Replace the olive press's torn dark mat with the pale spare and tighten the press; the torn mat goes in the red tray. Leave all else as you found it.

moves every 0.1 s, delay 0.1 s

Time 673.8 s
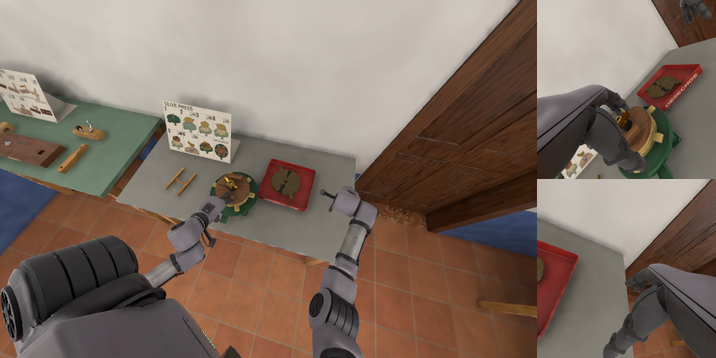C561 R580691326500600500567500575096t515488623i526605624m505606625r484606622l460602603e538633230 L454682312505596529451528417082t515502625i525405626m505405625r489460566l473463559e386630219

L500500498
hold
hold
hold
hold
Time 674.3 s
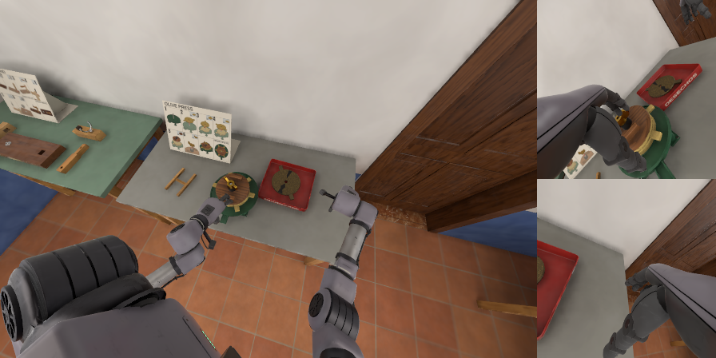C561 R579691326500600500567500575096t515488623i526605624m505606625r484606622l460602603e538633230 L454682311505596529452528417082t515502625i525405626m505405625r489460566l473463559e386630218

hold
hold
hold
hold
hold
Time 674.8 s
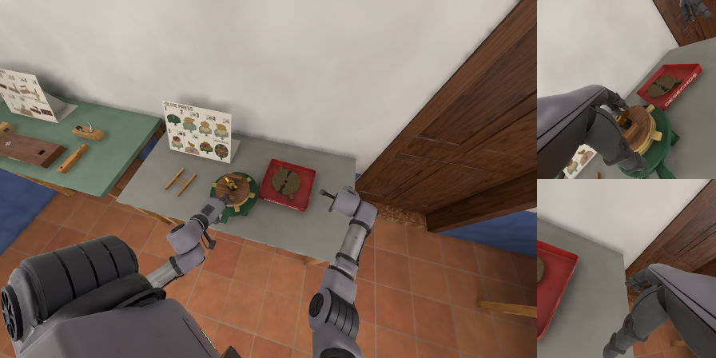C561 R579691326500600500567500575096t515488623i526605624m505606625r484606622l460602603e538633230 L454682311505596529452528417082t515502625i525405626m505405625r489460566l473463559e386630218

done
